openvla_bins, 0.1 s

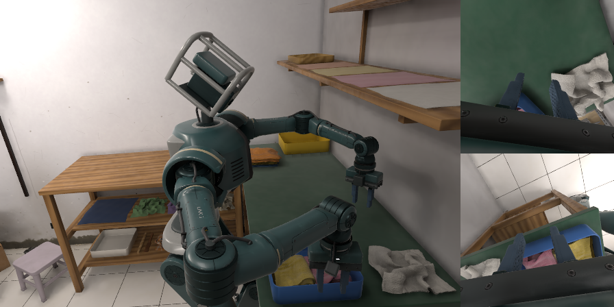R 242 319 692, 8 92 38, -99 1 17, 40. L 476 173 1043, 8 94 32, 66 19 -72, 41. Base. Camera 723, -7 -93 -36

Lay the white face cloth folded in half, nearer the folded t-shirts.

140 126 134 129 124 125 94 129 133 125 126 121 126 96 128 128 128
